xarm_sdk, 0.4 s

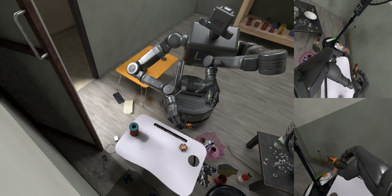R 615 -70 609, 43 71 -56, 90 -28 34, 28, tips 16 23 124, 23 67 125, 4 64 126, -10 42 56, -22 42 51. L 479 15 714, 77 -48 -41, -33 -86 38, 96, tips 15 12 123, 21 -106 124, 4 -106 125, -13 -107 122, -28 -104 102. Camera 1119 -167 1401, -62 -15 -77, -25 97 1
right.set_servo_cartesian([614.8, -69.6, 609.4, 148.5, -49.3, 97.4])
right.set_gripper_position(245)
right.move_thumb(16.1, 23.1, 124.2)
right.move_index(23.2, 67.2, 125.3)
right.move_middle(4.5, 64.4, 125.6)
right.move_ring(-10.0, 42.5, 56.1)
right.move_little(-21.8, 41.7, 50.6)
left.set_servo_cartesian([478.8, 15.1, 714.1, 137.5, -55.8, 16.1])
left.set_gripper_position(850)
left.move_thumb(15.0, 12.0, 123.1)
left.move_index(21.1, -105.6, 124.2)
left.move_middle(4.0, -106.2, 125.3)
left.move_ring(-12.6, -106.9, 121.5)
left.move_little(-28.1, -104.4, 102.2)

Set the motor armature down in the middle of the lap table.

right.set_servo_cartesian([622.2, -110.9, 509.5, 157.9, -33.4, 95.3])
right.set_gripper_position(115)
right.move_thumb(19.1, 58.1, 111.2)
right.move_index(22.4, 51.7, 120.9)
right.move_middle(5.4, 49.4, 118.6)
right.move_ring(-10.2, 41.8, 56.3)
right.move_little(-21.0, 40.9, 51.0)
left.set_servo_cartesian([478.7, 15.0, 714.2, 137.4, -55.8, 16.2])
